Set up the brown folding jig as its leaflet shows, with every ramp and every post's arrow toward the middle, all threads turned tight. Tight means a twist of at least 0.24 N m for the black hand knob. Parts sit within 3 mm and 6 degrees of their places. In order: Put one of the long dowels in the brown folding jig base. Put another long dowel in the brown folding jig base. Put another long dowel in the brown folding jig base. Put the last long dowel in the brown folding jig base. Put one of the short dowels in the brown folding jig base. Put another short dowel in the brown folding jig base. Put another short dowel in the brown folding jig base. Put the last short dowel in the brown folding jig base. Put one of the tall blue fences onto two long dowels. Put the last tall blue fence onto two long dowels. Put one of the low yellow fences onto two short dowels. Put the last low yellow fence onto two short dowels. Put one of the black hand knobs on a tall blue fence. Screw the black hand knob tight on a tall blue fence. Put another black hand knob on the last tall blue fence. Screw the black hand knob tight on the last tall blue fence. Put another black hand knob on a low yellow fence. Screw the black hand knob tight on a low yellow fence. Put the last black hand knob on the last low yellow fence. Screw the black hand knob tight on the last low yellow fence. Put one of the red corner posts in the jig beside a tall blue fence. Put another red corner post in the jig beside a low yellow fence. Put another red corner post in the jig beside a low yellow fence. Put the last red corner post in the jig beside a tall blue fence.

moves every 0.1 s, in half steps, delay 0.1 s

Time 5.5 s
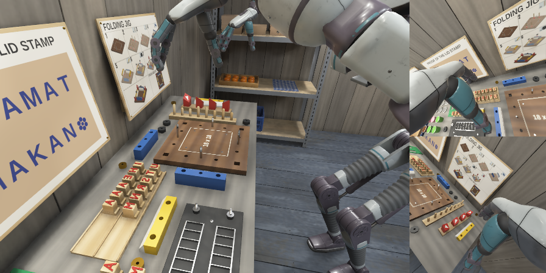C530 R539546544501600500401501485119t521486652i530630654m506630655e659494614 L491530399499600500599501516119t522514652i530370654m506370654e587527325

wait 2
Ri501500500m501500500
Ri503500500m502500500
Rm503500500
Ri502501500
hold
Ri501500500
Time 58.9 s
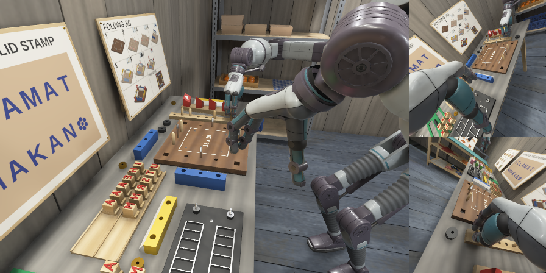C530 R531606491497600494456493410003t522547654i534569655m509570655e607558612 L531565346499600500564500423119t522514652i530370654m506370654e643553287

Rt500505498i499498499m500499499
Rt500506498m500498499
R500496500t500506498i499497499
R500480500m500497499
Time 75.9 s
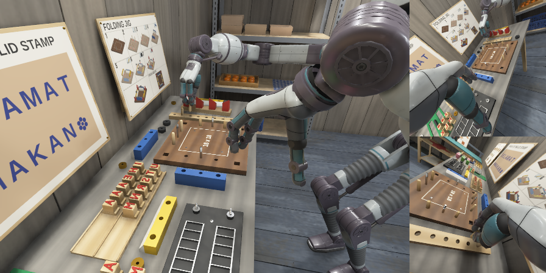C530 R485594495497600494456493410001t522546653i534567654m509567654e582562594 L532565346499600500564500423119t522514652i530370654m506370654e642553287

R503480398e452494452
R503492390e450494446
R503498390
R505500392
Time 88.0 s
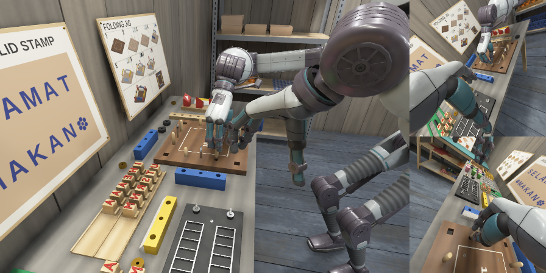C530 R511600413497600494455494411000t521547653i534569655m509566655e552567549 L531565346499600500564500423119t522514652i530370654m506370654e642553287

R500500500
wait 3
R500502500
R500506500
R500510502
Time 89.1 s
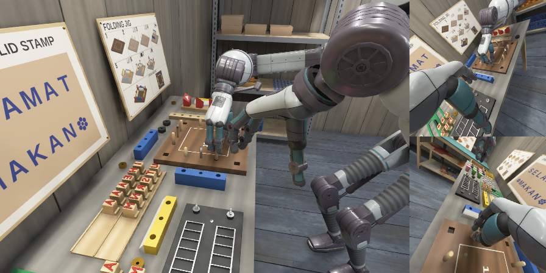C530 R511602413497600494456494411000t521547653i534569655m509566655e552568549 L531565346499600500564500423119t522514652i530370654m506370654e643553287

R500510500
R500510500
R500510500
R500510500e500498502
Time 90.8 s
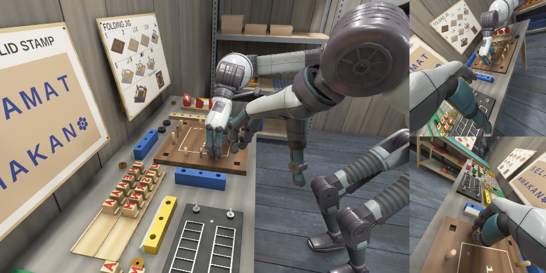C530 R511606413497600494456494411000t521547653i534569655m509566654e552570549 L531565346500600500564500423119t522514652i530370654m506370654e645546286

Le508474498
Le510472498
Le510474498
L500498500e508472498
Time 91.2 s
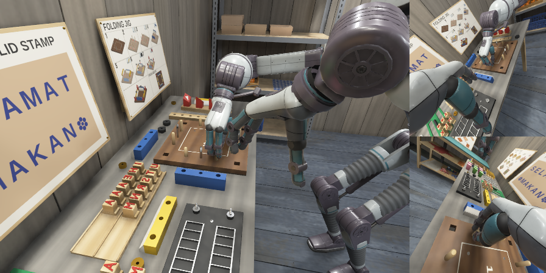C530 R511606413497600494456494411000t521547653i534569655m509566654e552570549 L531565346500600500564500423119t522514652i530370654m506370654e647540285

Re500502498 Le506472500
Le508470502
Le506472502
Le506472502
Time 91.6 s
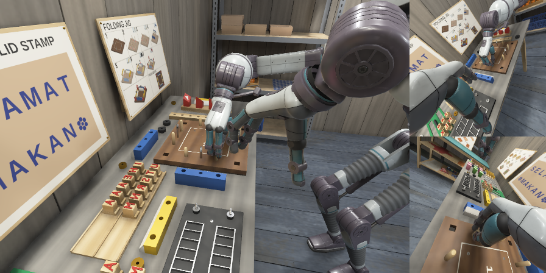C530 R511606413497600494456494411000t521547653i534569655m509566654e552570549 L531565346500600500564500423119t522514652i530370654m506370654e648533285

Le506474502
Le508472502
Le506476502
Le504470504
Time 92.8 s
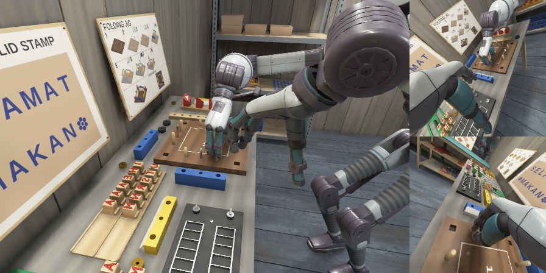C530 R511606413497600494456494411000t521547653i534569655m509566654e552570549 L531565346499600500564500423119t522514652i530370654m506370654e652515288

hold
Lt500502500i500497499m500499500
Lt500511496i500489495m500492496
Lt499520489i500480488m500487491
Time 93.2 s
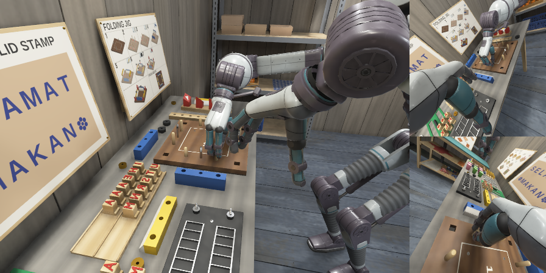C530 R511606413497600494456494411000t521547653i534569655m509566654e552570549 L531565346499600500564500423119t521515651i530368653m506369654e652515288

Lt500524483i500476482m500477483
Lt501520483i500480481m500477482
Lt500511489i500489488m500486488
Lm500494494
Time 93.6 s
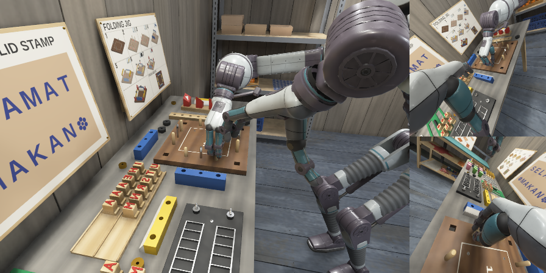C530 R511606413497600494456494411000t521547653i534569655m509566654e552570549 L531565346499600500564500423119t522542633i530343633m506343635e652515288

hold
Rt500506498 Lt500499500i500501501m500501501
Rt500503500i500498500m500499500 Lt500495503i500504504m500505505
Rt500499500i500501500m500501500 Lt500494504i500505505
Lt500495504i500505505m500505505
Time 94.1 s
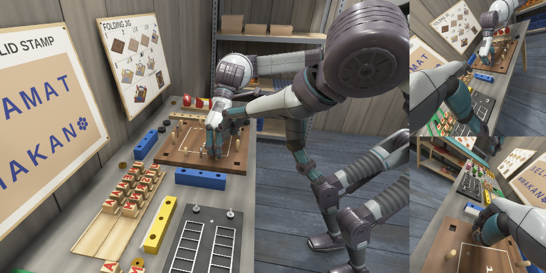C530 R511606413497600494456494411000t521547653i534570655m509566655e552570549 L531565346499600500564500423119t521543631i530342633m506342634e652515288

Lt500496505i500505505m500505504
Rt500499500i500501500m500501500 Lt500497505
Rt500498500i500502500m500503500 Lt500498503i500502501m500501501
Rt500494500i500506500m500508500 Lt500495502i500505502m500503501
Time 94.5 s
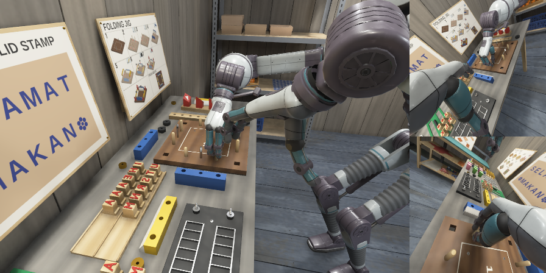C530 R511606413497600494456494411003t521546653i534571655m509567655e552570549 L531565346499600500564500423119t521537638i530349639m506349640e652515288

Rt500493500i500508500m500513500 Lt500501500i500501500m500500501
Ri500505500m500509500 Lt500499500i500501501m500501500
Ri500501500m500503500 Lt500496502i500503502m500502500
Lt500491505i500507503m500504501
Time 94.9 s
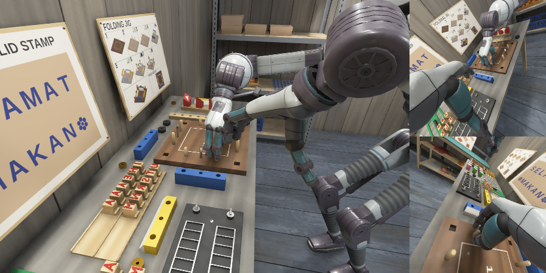C530 R511606413497600494456494411020t521539653i534579655m509579654e552570549 L531565346499600500564500423119t521535639i530351640m506350641e652515288

Lt500493504i500505502
R500482500 L490510512500496500500t500507496i500494497m500497499e490510500
R500460502 L476524530500492500500t500508496i500493497m500496499e474518502
R496444524 L460540548500482500500e460526504
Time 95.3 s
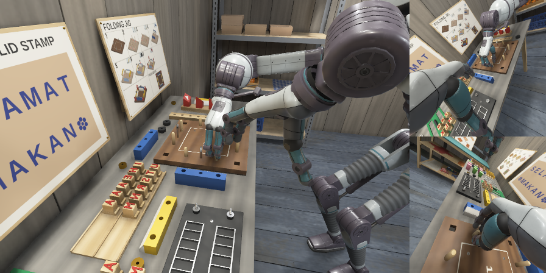C530 R511605413497600494456494411019t521538653i534578655m509578654e552569549 L531565347499600500565500424119t521530642i530355642m506352641e651515288

R494442556 L450552564500474500500e446532508
R490450584500498500500 L446558574500466502500e442528512
R490462598 L442556576498462502500e440502520
R490470602502498498500 L442556574500460502500e432486530
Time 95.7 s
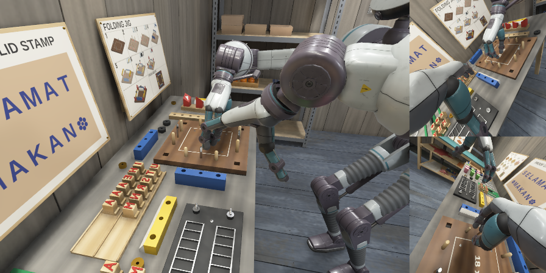C530 R510593424497600494456493410019t521538653i534578655m509578654e555563558 L521576359501600500578500437119t522535640i530350640m506349640e640521290

R487474604 L444558574500460502500e426478538
R486476602502498498500 L444560572498462504500e422476544
R487474602502496498500 L444558572498464504500e420480548
R489476602502496498500 L452556564500470504500
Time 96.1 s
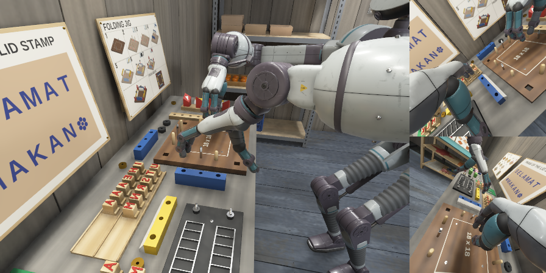C530 R508587446497600495457494410019t521538653i534578655m509578654e564560574 L508588375501600500593499463119t522535640i530350640m506349640e623517298

R487474604504498498500 L462552550500478502500
R487476602504498498500e546484556 L474542532500486502500
R487474602502496498500e546480552 L486534516
R489474602502496498500e544484546 L494520506498498502500
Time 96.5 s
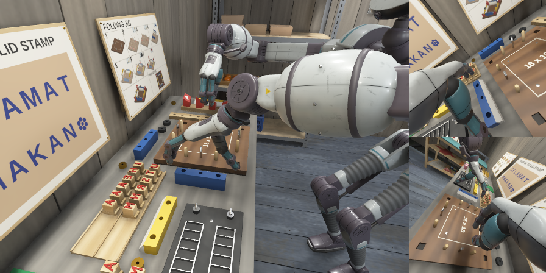C530 R506581469498600496460496409019t521538653i534578655m509578654e574557587 L499600387501600500598499479119t522535640i530350640m506349640e609517307

R489472602e542486540 L498508502
R487474602504498498500e540484538 L500502500500500502500
R487476602e538484534
R487476602504498498500e538488532
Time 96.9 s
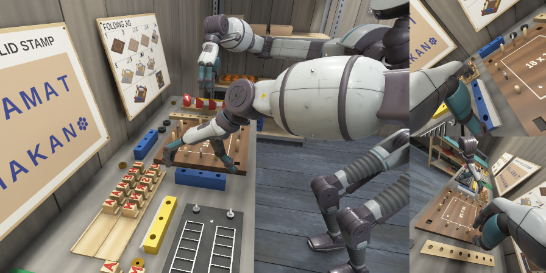C530 R504575491499600497462497408019t521538653i534578655m509578654e584553597 L499602388500600500598500480119t522535640i530350640m506349640e608518308

R487472602502496498500e536486528
R487474602502496498500
R487474602
R487476602
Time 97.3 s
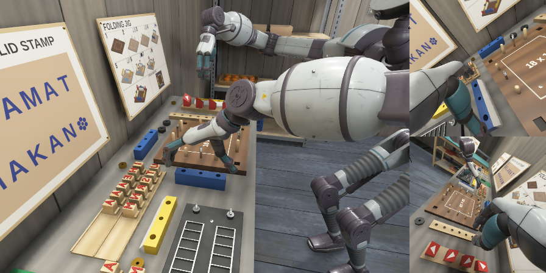C530 R502570514500600498464498407019t521538653i534578655m509578654e593551604 L499602387499600500598501480119t522535640i530350640m506349640e608518308

R488478598504498498500
R490484590e518488512
R492492576e518488512
R494504554502500500500
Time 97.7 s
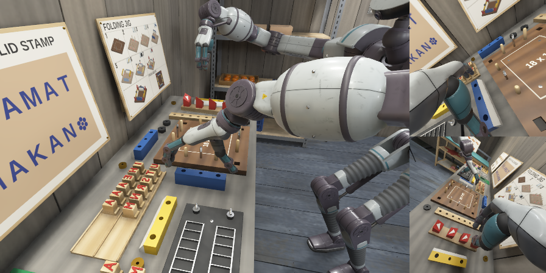C530 R499565535501600499465499406019t521538653i534578655m509578654e598549608 L499602387499600500598501480119t522535640i530350640m506349640e608518308

R496514530
R496514514 L500500500
hold
hold
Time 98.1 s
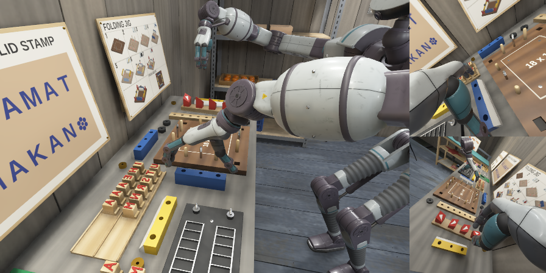C530 R499567544501600499465500406019t521538653i534578655m509578654e601549609 L499602387499600500598501480119t522535640i530350640m506349640e608518308

hold
L502518498
L502536498e496510500
L500538498
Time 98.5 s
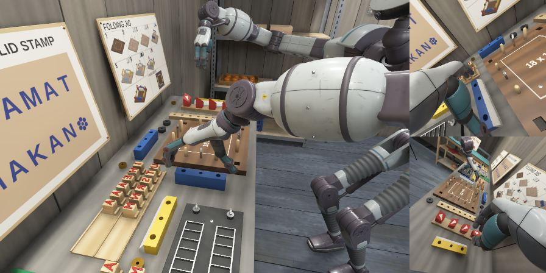C530 R499567544501600500465500406019t521538653i534578655m509578654e601549609 L499603387499600500598501480119t522535640i530350640m506349640e608519308

R500500500 L500526500
hold
L500504500
hold
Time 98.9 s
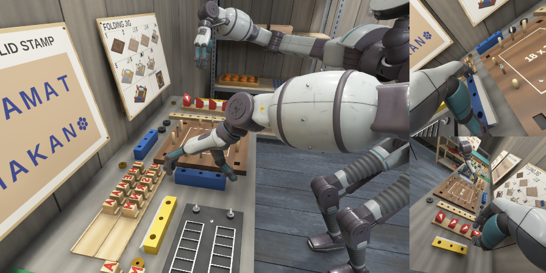C530 R498567544501600500465500406019t521538653i534578655m509578654e601549609 L499610387500600500598500480119t522535640i530350640m506349640e607521308

L500500500
Lt500498501i500501502m500502502
Lt500494502i500505504m500505504
Li500506504m500505504
Lt500497501i500507505m500505504
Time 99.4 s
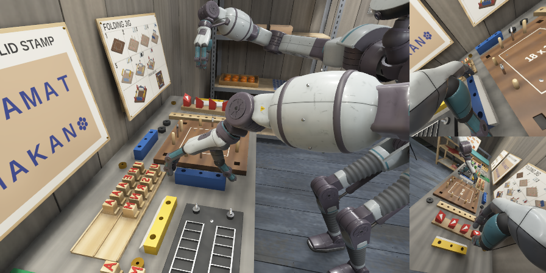C530 R499567544501600500465500406019t521538653i534578655m509578654e601549609 L499609387499600500598501480119t522532641i530353642m506353643e607521308

Lt500504499m500505504
Lt500506497i500499500m500505504
Lm500505504
Lm500506503
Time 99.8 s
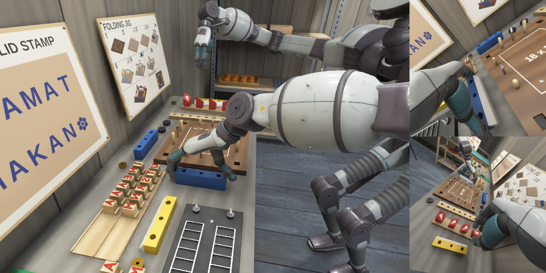C530 R499567544501600500465500406019t521538653i534578655m509578654e601549609 L499609387499600500598501480119t522535639i530356645m506358648e607521308

Lt500498502i500505503m500502500
Lt500492504i500510504m500503499
Lt500487507i500512505m500504500
Lt500488506i500509503m500505501
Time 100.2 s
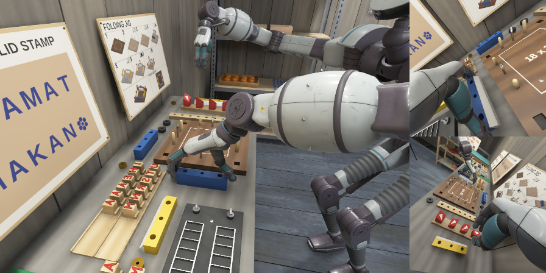C530 R499567544501600500465500406019t521538653i534578655m509578654e601549609 L499610387499600500598501480119t522532641i530361647m506362649e607521308

L500496500t500488505i500511504m500508502
L498478502500504500500t500488504i500512505m500509503
L496454508502512500500t499490503i500513505m500510503
L492434524502526500500t497492503i500515506m500511503e502474506
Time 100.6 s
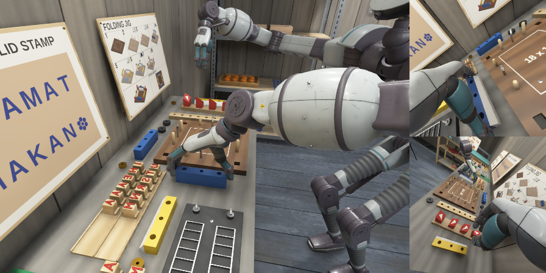C530 R498567544501600500465500406019t521538653i534578655m509578654e601549609 L499606387500600500597500478119t523527644i530359647m506361650e607520308

L484428544500542500500e486476518
L474438566500554500500e464496530
L470460582500562500500e446516540
L466476586502566500500e436536546
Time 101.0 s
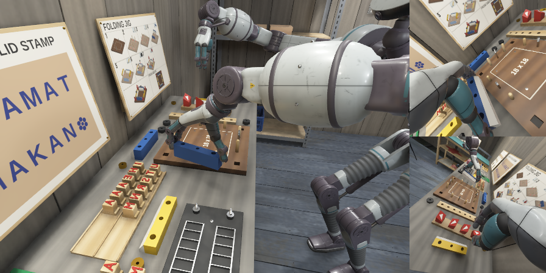C530 R499567544501600500465500406019t521538653i534578655m509578654e601549609 L495593399499600500585501447119t522527644i530360648m506362650e604517311

L466482586502568498500e426552556
L468486586502570498500e424556566
L470486588502570500500t497492502e422554578
L468484588502568500500e418544596
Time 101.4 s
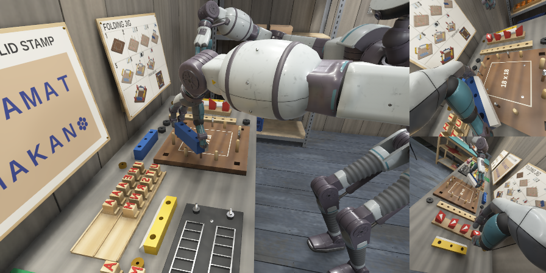C530 R498567543501600500465500406019t521538653i534578655m509578654e601549609 L488589417500600500547500412119t522527644i530360648m506362650e589526323

L466486590500568500500e417536614
L466486590500562500500e425522624
L470492586500552500500t497494502i499515505
L474496572498540500500
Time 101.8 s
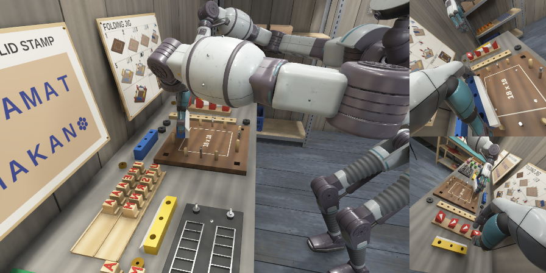C530 R498567544501600500465500406019t521538653i534578655m509578654e601549609 L481586437500600501500501400119t522527645i530359648m506361650e572534347

L478504558498528500500i499516505m501512502
L486510538498516502500
L494516520498506502500
L498510506
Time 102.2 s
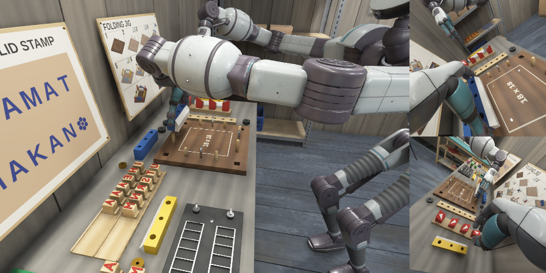C530 R498567544501600500465500406019t521538653i534578655m509578654e601548609 L477587448500600500481500402119t521527644i530361648m506362650e564538367

L498502500t499494501
hold
hold
hold
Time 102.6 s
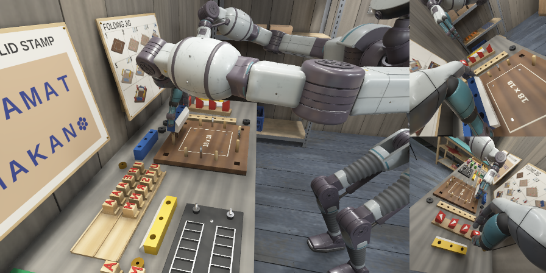C530 R499567544501600500465500406019t521538653i534578655m509578654e601548609 L476588448499600500481500402119t523526645i530360648m506362650e563538368

hold
hold
L498500500500502496500
L494500500502502488500
L494500500502502486500
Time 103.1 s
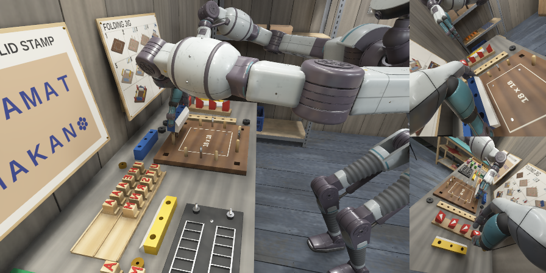C530 R499567543501600500465500406019t521538653i534578655m509578654e601548609 L476588448500600500480500402119t523526645i530360648m506361650e563538369

L496500500
L500502500500500498500t496496501m501513503
L500506498e500496500
L500510500
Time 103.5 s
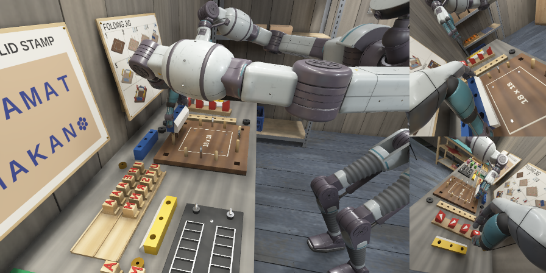C530 R498567544501600500465500406019t521538653i534578655m509578654e601548609 L476588448507600501480503402119t523526645i530360648m506361650e562540374

L500510500
L500510500
L500510500i499517505
L500510500
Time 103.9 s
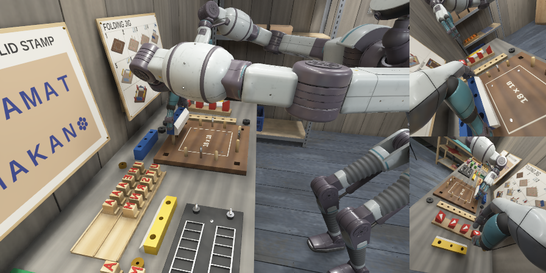C530 R498567544501600500465500406019t521538653i534578655m509578654e601549609 L475591448507600501480503402119t522526645i530360648m506362651e562540374

L500510500
L500508500
hold
L500498500
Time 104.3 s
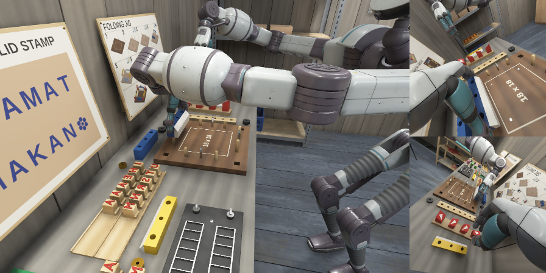C530 R498567544501600500465500406019t521538653i534578655m509578654e601549609 L476593448507600501480503402119t522527645i530361648m506362651e561542374

hold
hold
L500514500
L500530500t498495501
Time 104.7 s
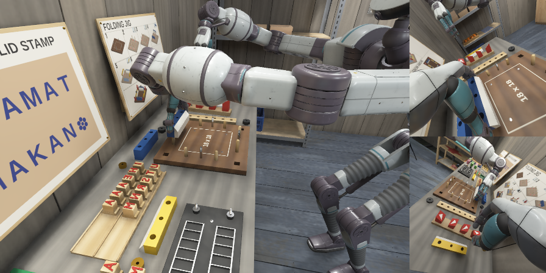C530 R499567544501600500465500406019t521538653i534578655m509578654e601549609 L476593448507600501480503402119t522527645i530361648m506362651e561542374

L500540500
L500538500
L500530500e500510500
L500520500
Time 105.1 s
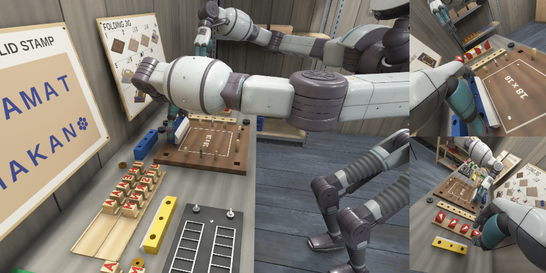C530 R498567544501600500465500406019t521538653i534578655m509578654e601549609 L475601448507600501480503402119t522526645i530360648m506362651e561546374

L500510500
L502504500
hold
hold
